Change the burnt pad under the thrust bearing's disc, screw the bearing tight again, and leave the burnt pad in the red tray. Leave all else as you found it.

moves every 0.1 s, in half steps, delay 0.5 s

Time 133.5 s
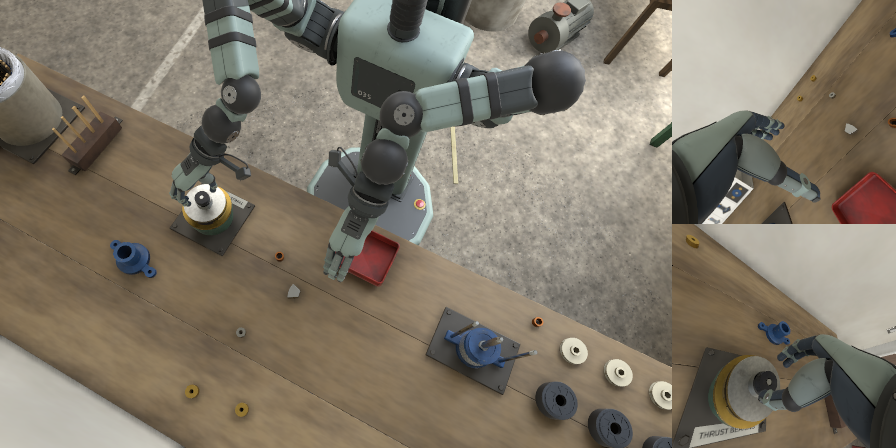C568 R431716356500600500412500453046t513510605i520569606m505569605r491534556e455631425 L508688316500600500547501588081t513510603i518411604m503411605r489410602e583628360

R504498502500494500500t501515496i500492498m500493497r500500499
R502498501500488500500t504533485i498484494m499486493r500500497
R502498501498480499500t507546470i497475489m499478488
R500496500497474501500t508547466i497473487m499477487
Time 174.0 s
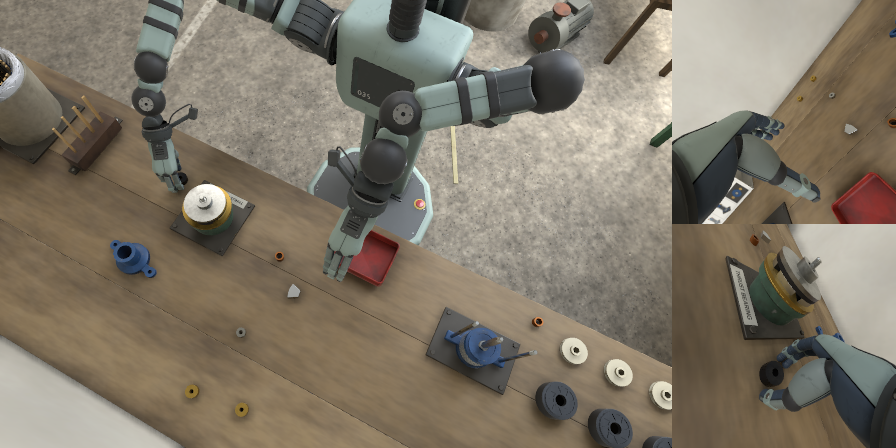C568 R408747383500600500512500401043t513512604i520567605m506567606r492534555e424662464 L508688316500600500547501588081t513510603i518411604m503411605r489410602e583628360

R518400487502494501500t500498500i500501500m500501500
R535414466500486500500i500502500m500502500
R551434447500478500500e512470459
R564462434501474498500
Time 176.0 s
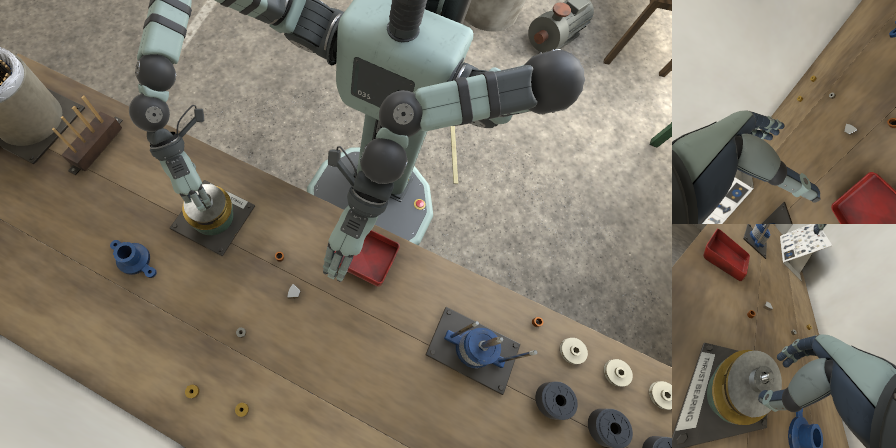C568 R430718357500600500545500411046t513510604i520569605m506569606r492534555e432646444 L508688316500600500547501588081t513510603i518411604m503411605r489410602e583628360

R504532500t500502500i500498500m500498500
R503536499t500504500
R502530501t501513499i499494500m500494499r500500499
R502518501t500502500i500499500m500498500r500500501
Rt500498500
Rt500495500m500502500r500500501
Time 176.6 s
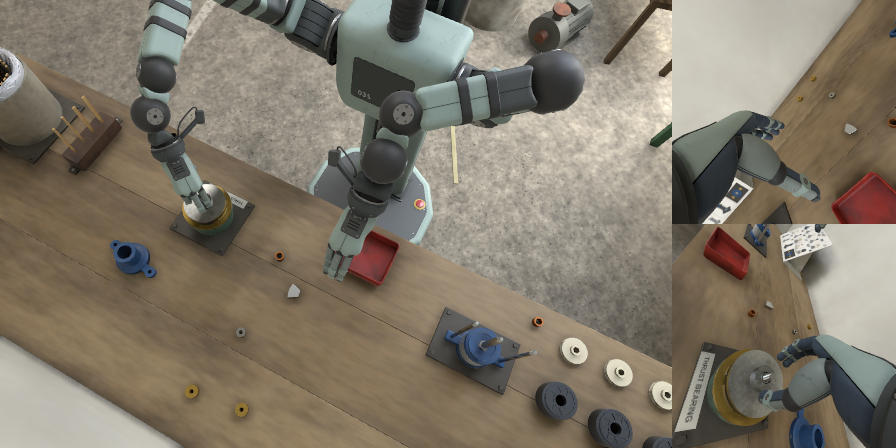C568 R430721357500600500545500411046t513510604i520569605m506569606r492534555e432646444 L508688316500600500547501588081t513510603i518411604m503411605r489410602e583628360

Rt500501500i500497500m500498500
Rt500504500i500495500m500495500
Ri500495500
Rt500504500i500494500m500495500
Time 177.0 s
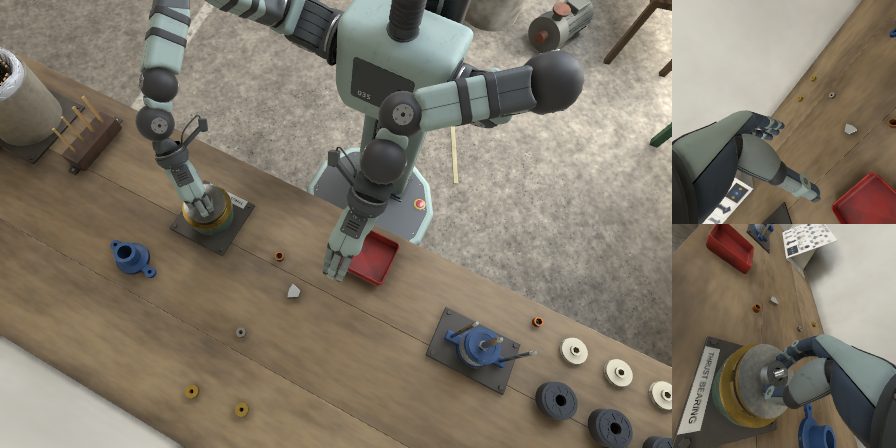C568 R430726357500600500545500411036t513516604i520565606m506565605r492534555e431648442 L508688316500600500547500588081t513510603i518411604m503411605r489410602e583628360

Rt500504500i500494500m500495500
Rt500499500i500499500m500497500
Rt500509498i499495498m500496498r500500499
Rt501520495i499491497m499492496r500500497
Rt503527491i498487496m499488495
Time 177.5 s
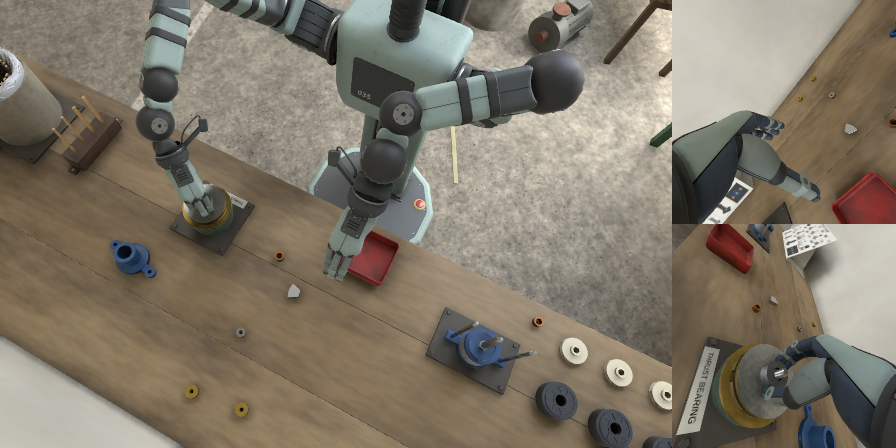C568 R430726357500600500545500411032t513517604i520562606m506562605r492534556e431648442 L508688316500600500547501588081t513510603i518411604m503411605r489410602e583628360

R503494504500506500500
R504490502499512502500t503525492i498486496m500488496r500500498
R504482502499520502500r500500498
R504476502500526500500r500500498
R504472502500530500500
R504470502500532500500r500500498
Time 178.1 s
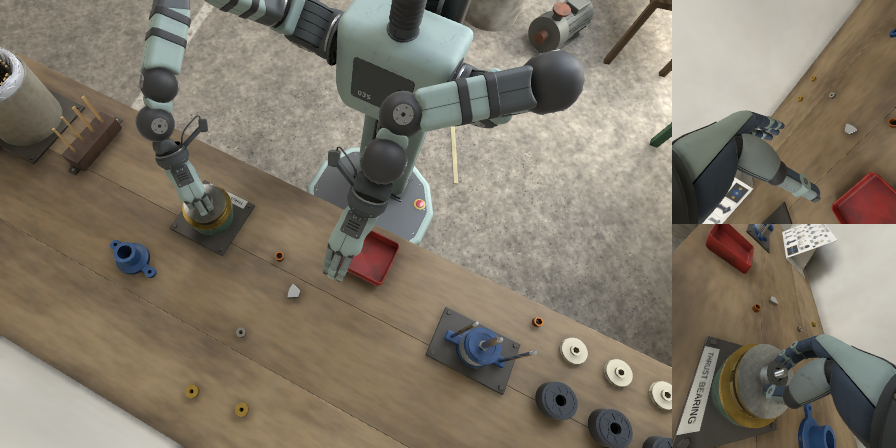C568 R430726357500600500544500410026t512520604i520559605m505558605r492534553e431648442 L508688316500600500547501588081t513510603i518411604m503411605r489410602e583628360

R504466500500528500500e506490510
R504466500500520500500e505492507
R504464502500510500500r500501498e509488504
R504464502499504502500
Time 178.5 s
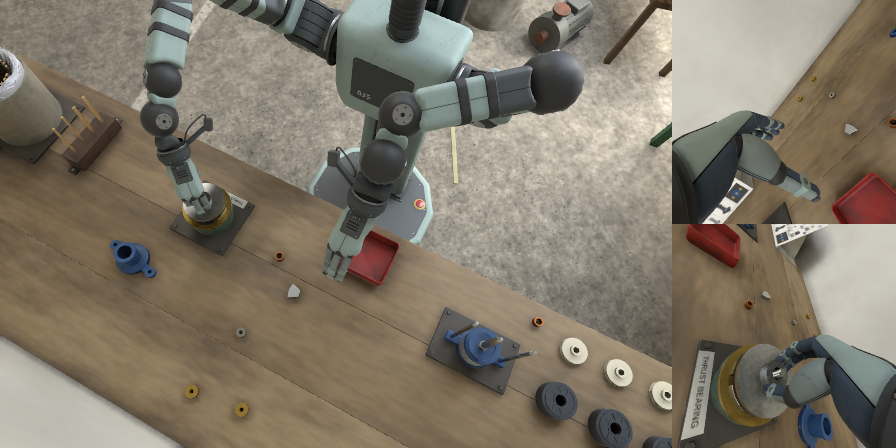C568 R430724357500600500530500405026t513520604i520559605m505558605r492534551e432646445 L508688316500600500547500588081t513510603i518411604m503411605r489410602e583628360

R502474501
R504486502500500500500
Rr500501499
hold
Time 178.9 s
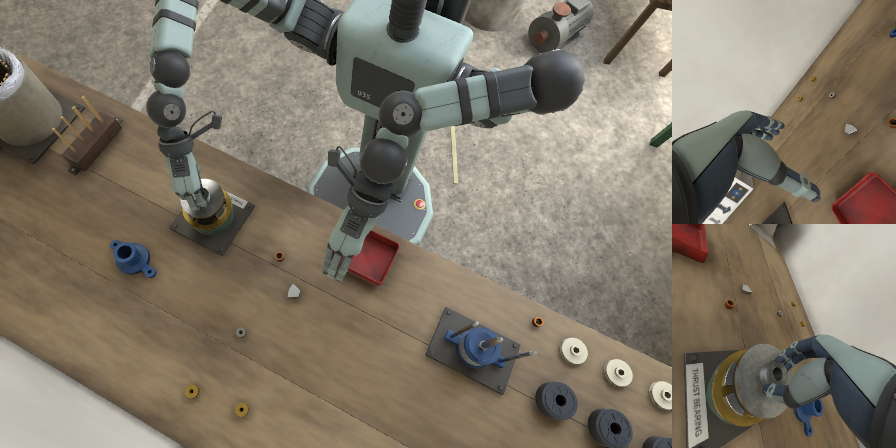C568 R430719357500600500513500401026t513519604i520559605m505558605r492534549e433644447 L508688316500600500547501588081t513510603i518411604m503411605r489410602e583628360

R502496501
R490490502
R476486504
R447486507
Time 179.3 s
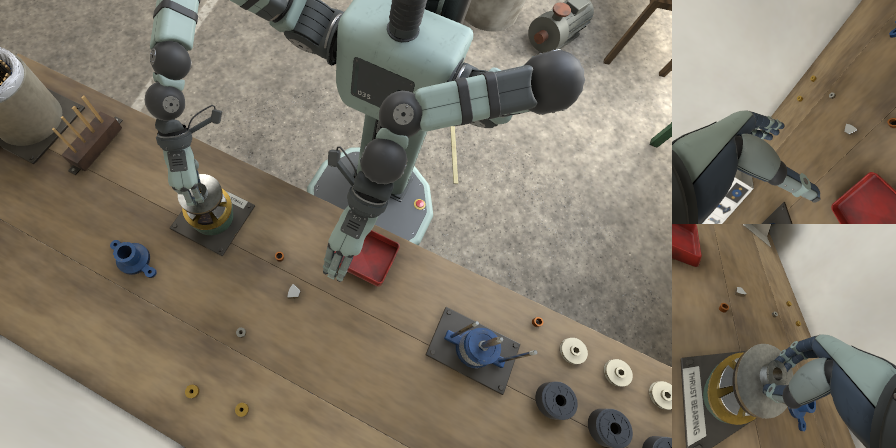C568 R430714357500600500511500401026t513519604i520559605m505558605r492535548e435642448 L508688316500600500547501588081t513510603i518411604m503411605r489410602e583628360

R422492508
R405496511
R401496511
R401498511
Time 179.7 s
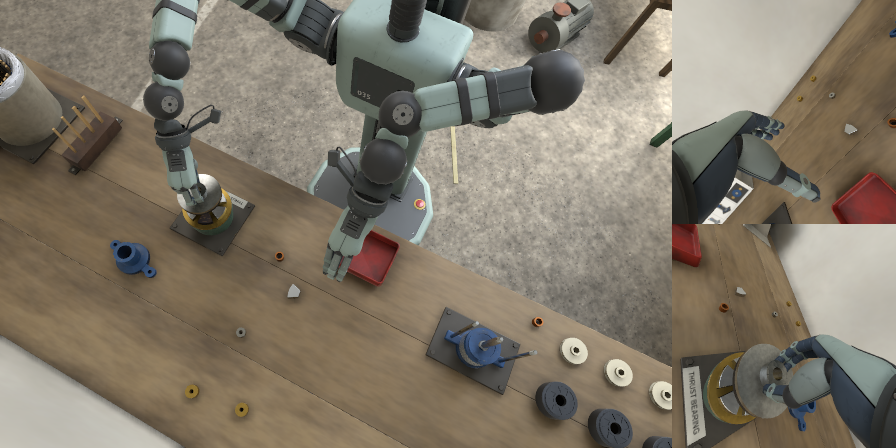C568 R429714357500600500512500401026t513519604i520559605m505558605r492536547e435642448 L508688316500600500547500588081t513510603i518411604m503411605r489410602e583628360

R405506511
R421524510
R437546509
R462564505
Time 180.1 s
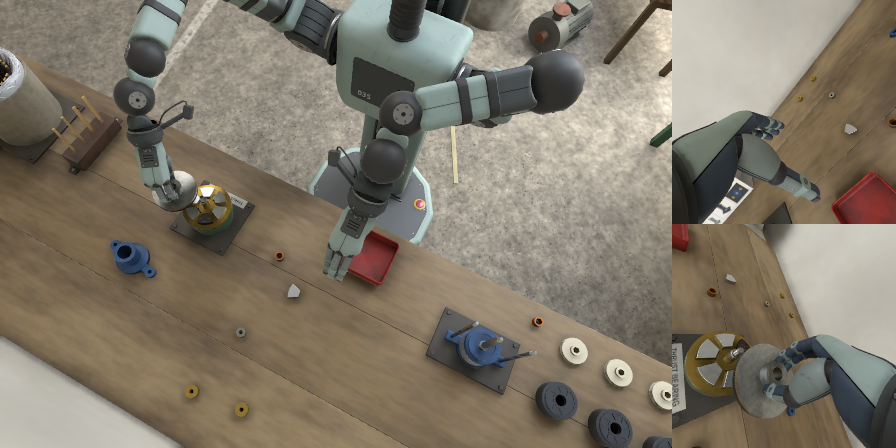C568 R411713359500600500512500401026t513519604i520559605m505558605r492536547e432646447 L508688316500600500547501588081t513510603i518411604m503411605r489410602e583628360

R484574501
R500578500
R504574500
R504560502
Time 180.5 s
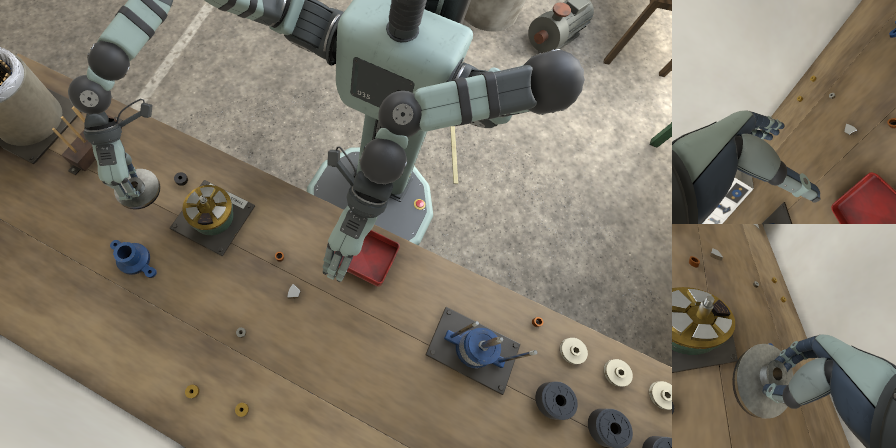C568 R394716361500600501512501401026t513519604i520559605m505558605r492536547e429651443 L508688316500600500547501588081t513510603i518411604m503411605r489410602e583628360

R504546502
R504530502498502499500t501525491
R504520500t501520494i499489497m500491497
R504508502t500507499i500496499m500497499
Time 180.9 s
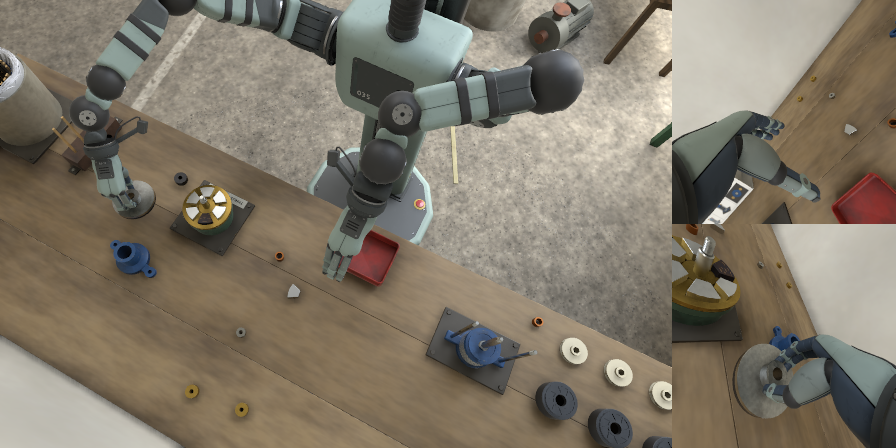C568 R388734361500600501512501401026t513519604i520559605m505558605r492536547e424661439 L508688316500600500547501588081t513510603i518411604m503411605r489410602e583628360

R504500502t501500500i500501500m500501500
Rt501499500
Ri499501500
Rt500499500m500501500
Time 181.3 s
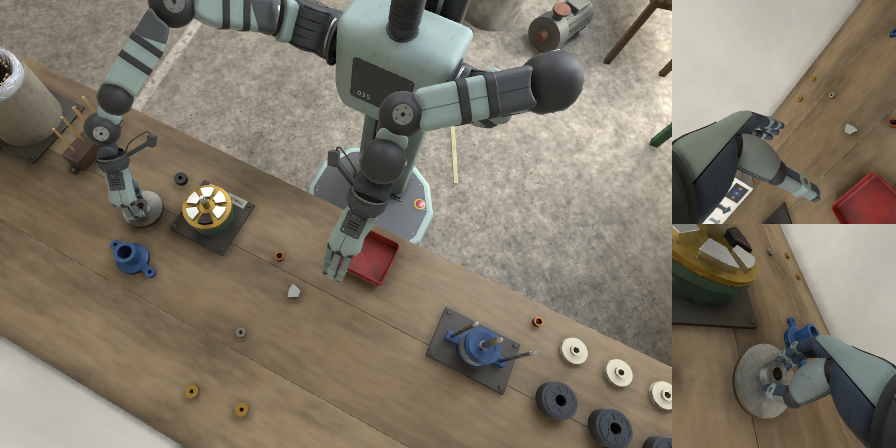C568 R388743361500600500511500401026t513519604i520559605m505558605r492536547e423665438 L508688316500600500547501588081t513510603i518411604m503411605r489410602e583628360

Rt500497500i500503500m500503500
Rt500493500i500507500m500507500r500499502
Rt500492500i500509500m500509500r500499504
Rt500495500i500506500m500506500r500499504
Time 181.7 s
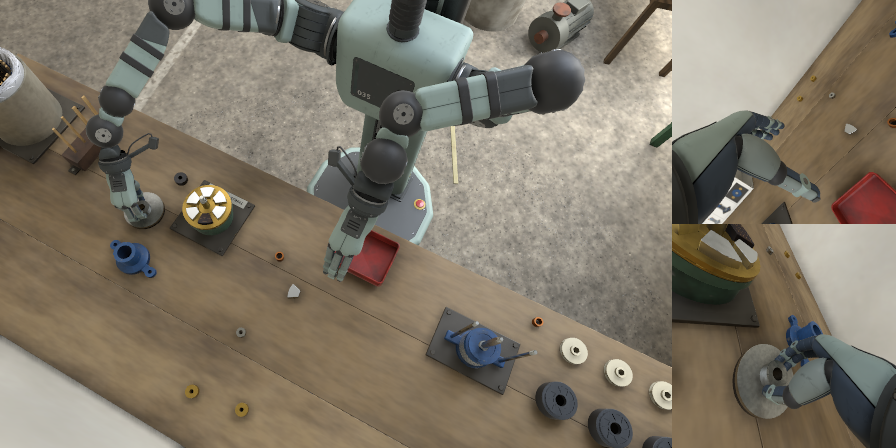C568 R389745361500600500511500401030t513517604i520561605m505560605r492536547e423665438 L508688316500600500547501588081t513510603i518411604m503411605r489410602e583628360

Ri500502500r500499505
Rr500499505
hold
hold
R502480501
